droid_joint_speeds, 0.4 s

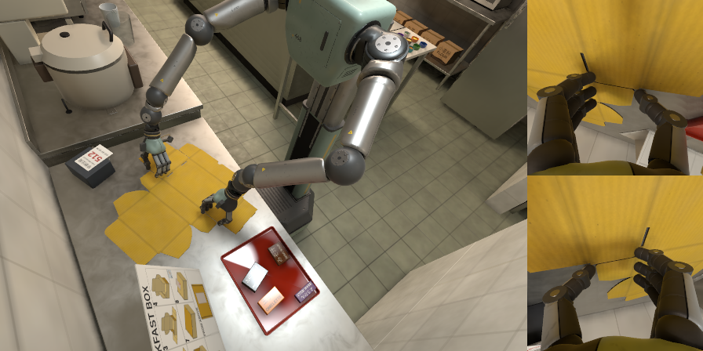R joints 71 14 -124 41 -22 20 23, 704 -128 828, 25 37 -90, -43 87 24, 57, tips 0 -39 145, 23 36 146, 0 36 146, -23 36 146. L joints 66 36 -111 85 -29 -28 53, 592 180 828, 42 -11 -90, -23 95 -23, 57, tips 0 39 145, 23 -36 147, 0 -36 147, -23 -36 147. Torso joints 890. Base. Camera 804 594 1780, -42 -41 -81, -82 56 15

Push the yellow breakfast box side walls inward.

[0.04, 0.07, 0.02, 0.14, 0.00, -0.08, 0.00, 0.55, 0.000, 0.004, -0.001, 0.000, 0.000, 0.000, 0.000, 0.000, 0.000, 0.000, 0.000, 0.000, 0.01, 0.03, 0.00, 0.06, 0.01, -0.04, 0.01, 0.55, 0.000, 0.000, 0.000, 0.000, 0.000, 0.000, 0.000, 0.000, 0.000, 0.000, 0.000, 0.000, 0.000, -0.048, 0.003, -0.003]
